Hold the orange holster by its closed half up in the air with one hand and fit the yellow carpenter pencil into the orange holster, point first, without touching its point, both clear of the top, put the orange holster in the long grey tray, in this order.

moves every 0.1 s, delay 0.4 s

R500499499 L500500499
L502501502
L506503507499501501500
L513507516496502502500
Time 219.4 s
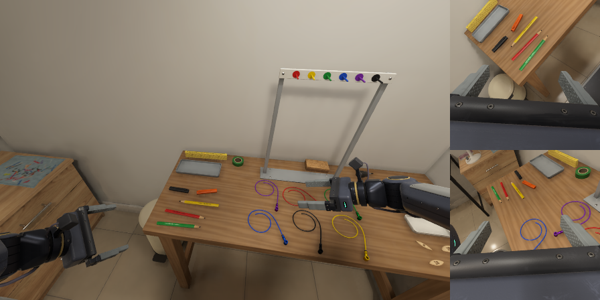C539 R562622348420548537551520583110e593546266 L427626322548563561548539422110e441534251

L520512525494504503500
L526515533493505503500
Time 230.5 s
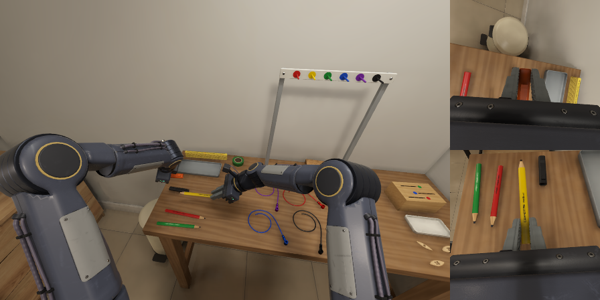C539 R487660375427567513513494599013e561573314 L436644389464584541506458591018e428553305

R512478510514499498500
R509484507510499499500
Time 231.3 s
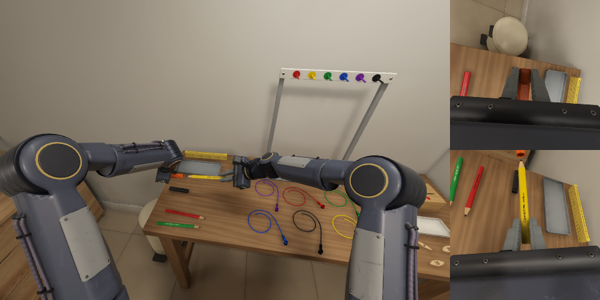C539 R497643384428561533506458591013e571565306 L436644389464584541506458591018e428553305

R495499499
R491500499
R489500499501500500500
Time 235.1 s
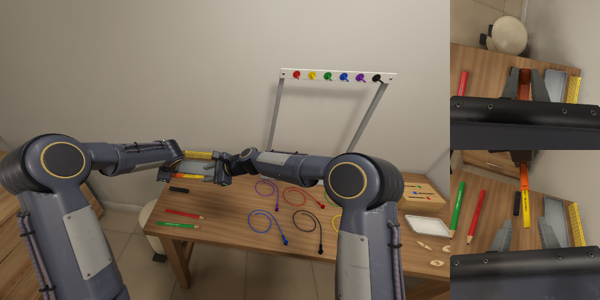C539 R481636382428561534506458590040e560562306 L437645391464584541507458591018e428554306

R504498498 L513518546496506501500
L513518546496506501500
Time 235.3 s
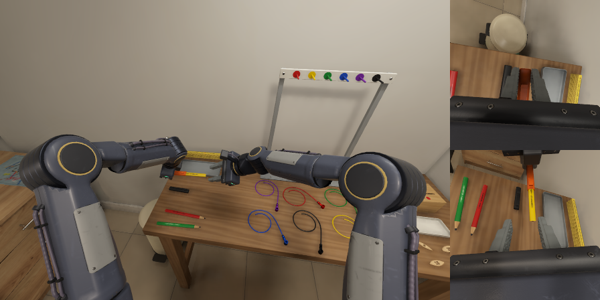C539 R487634381428561534506458590040e564559303 L438647396465585540509461591018e429558312

R501499499 L512517542496506501500
L510513533497505500500
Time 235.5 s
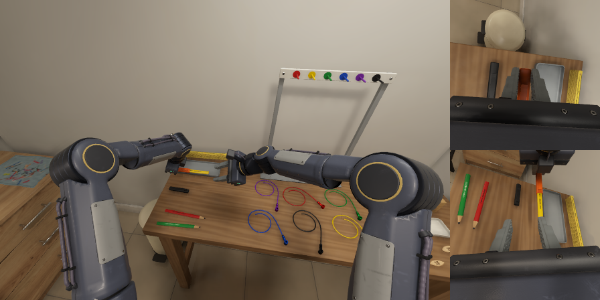C539 R492632379428561533506458590040e568558300 L441652408466586537514466593018e431565320

L507508522499503500500
L504503512500502500500
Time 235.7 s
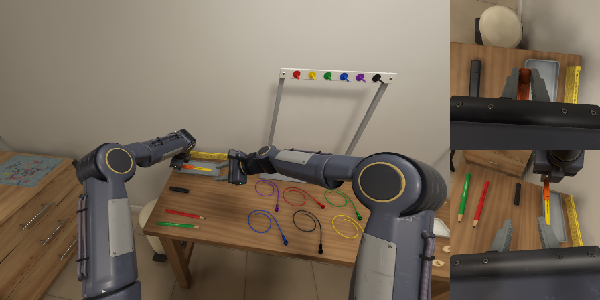C539 R492632379428561533506458590040e568557300 L444656418467587535518469593018e435574327

L502500504500501501500
hold
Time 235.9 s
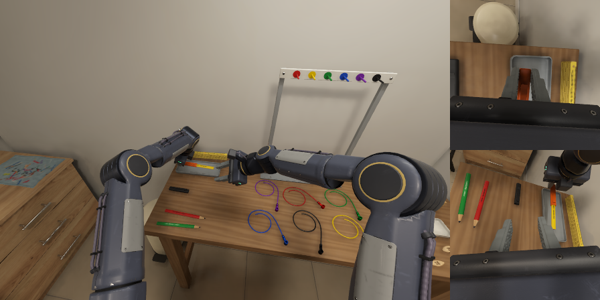C539 R493632379428561533506458590040e568557300 L446660426468589533522473594018e440584333

hold
hold
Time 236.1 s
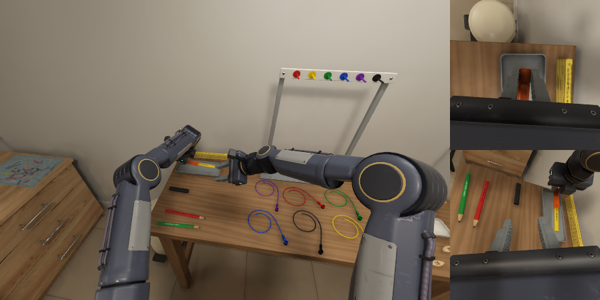C539 R493632379428561533506458590040e568557300 L447662430469589533524473593018e444591337

L500501499
L499505499
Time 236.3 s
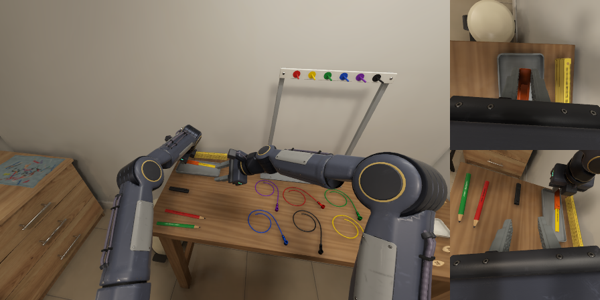C539 R492632379428561533506458590040e568557300 L447662431468589533524474593018e445593337

L498512499
L498516499
L499517499
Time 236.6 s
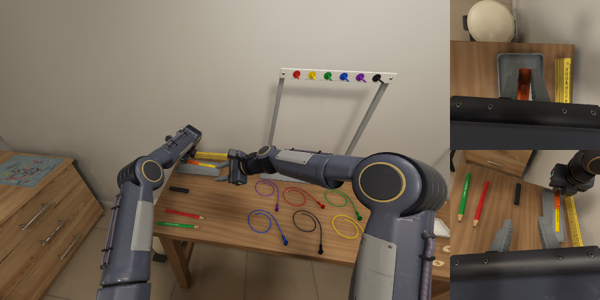C539 R492632379428561533506458590040e568557300 L447662431468589533524474593018e445593337

L499513499
L500510499
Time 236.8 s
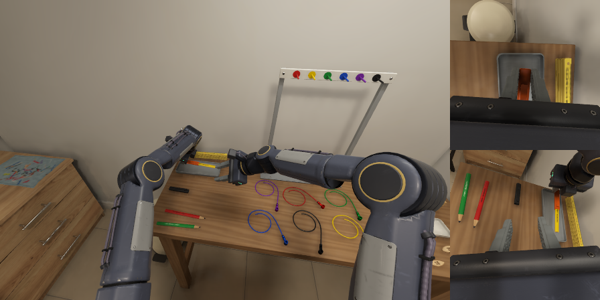C539 R492632379428561533506458590040e568557300 L447663431468589533524474593018e445593338

L501507499
L501504499
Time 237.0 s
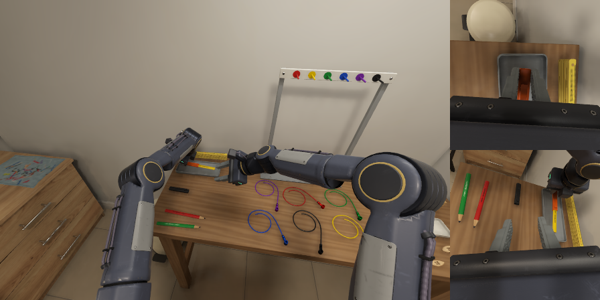C539 R492632379428561533506458590040e568557300 L447666431468589533524474593018e445595338

L500502499
hold
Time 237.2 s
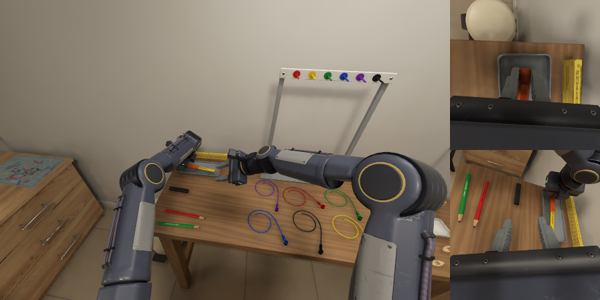C539 R492632379428561533506458590040e568557300 L446669431468589533524474593018e445597339

hold
hold
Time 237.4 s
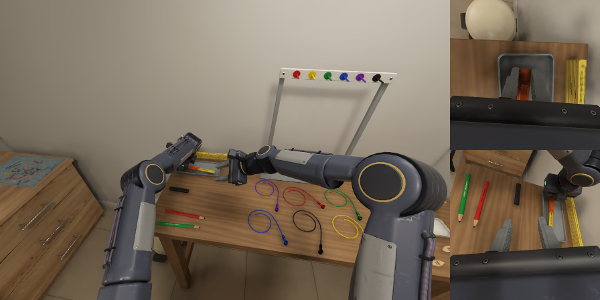C539 R492632379428561533506458590040e568557300 L446672431468589533524474593018e445598339

L501498500500499500510
L502498502
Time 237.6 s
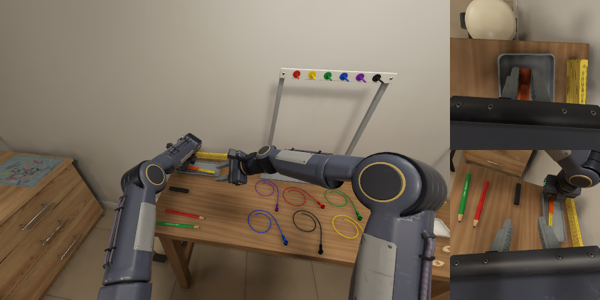C539 R492632379428561533506458590040e568557300 L446672431468589533524474593018e445598339

L502498502
hold
L500495498
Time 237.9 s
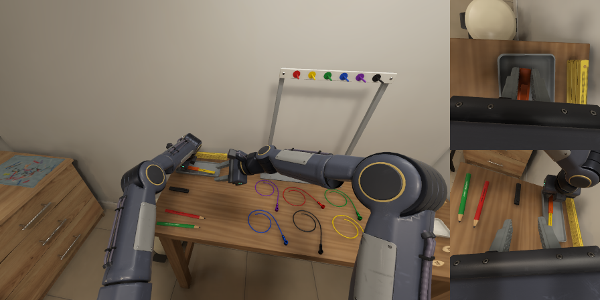C539 R492632379428561533506458590040e568557300 L446672431468589533524474593018e445598339

L499490497
L499480496
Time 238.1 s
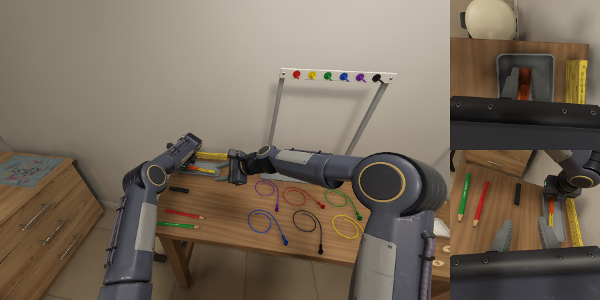C539 R492632379428561533506458590040e568557300 L447672432468589533523474594022e446599339

L500474494
L502467491e493480493
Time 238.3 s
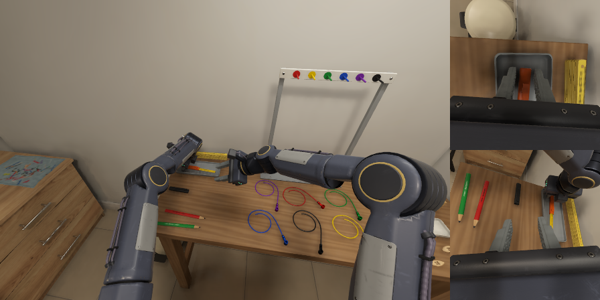C539 R492632379428561533506458590040e568557300 L447672432468589533523474594028e446600339

L504464486500500500540
L505462482500500500540
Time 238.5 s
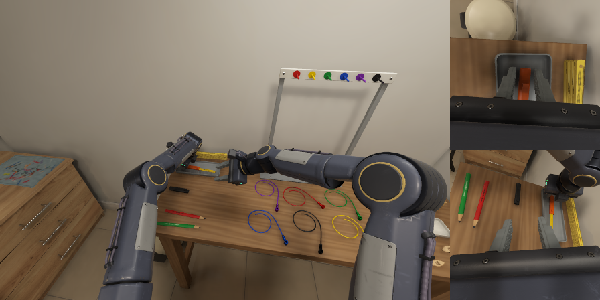C539 R492632379428561533506458590040e568557300 L447671432468589533523474594028e446598339

L506463481500500500540
L505471485499500500540
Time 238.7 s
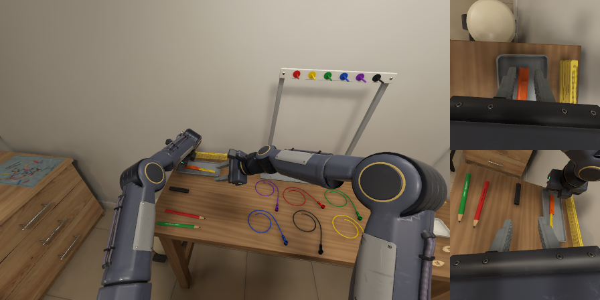C539 R492632379428561533506458590040e568557300 L446665431468589533524474594028e445595338

L503481490499500500540
L502492495500500500533
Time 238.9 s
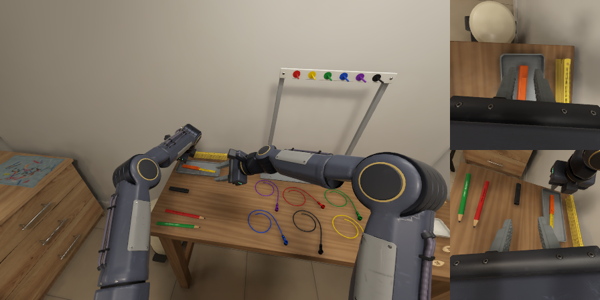C539 R492632379428561533506458590040e568557300 L447658429468589533523474594028e443589336

hold
L500499499500500500500
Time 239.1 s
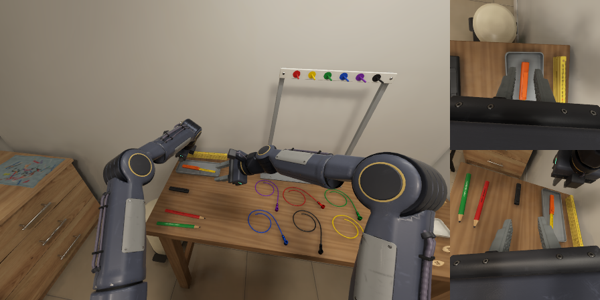C539 R492632379428561533506458590040e568557300 L448650425468589533524473593032e442582333

hold
hold
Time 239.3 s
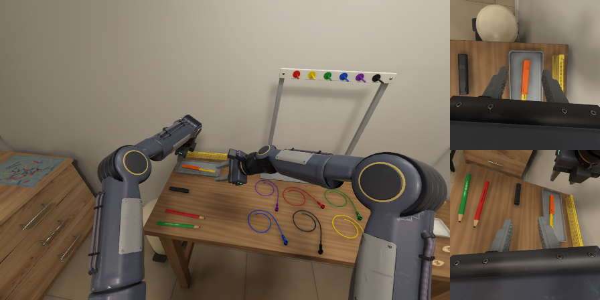C539 R492632379428561533506458590040e568557300 L449646423468589533524474594061e441579331

hold
hold
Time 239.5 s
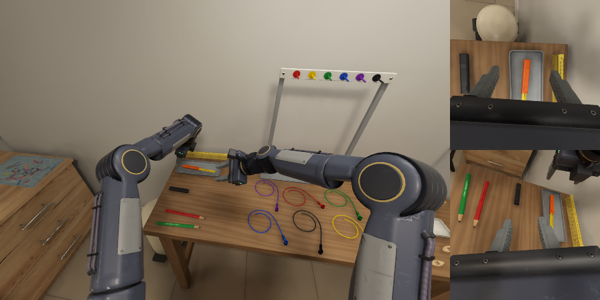C539 R492632379428561533506458590040e568557300 L449645423468589533524474594079e441578331

hold
hold
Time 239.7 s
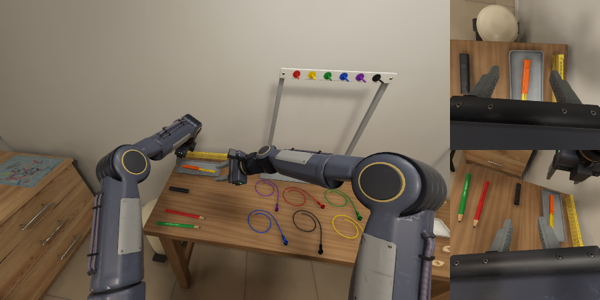C539 R492632379428561533506458590040e568557300 L449645423468589533524474594079e441578331

hold
hold
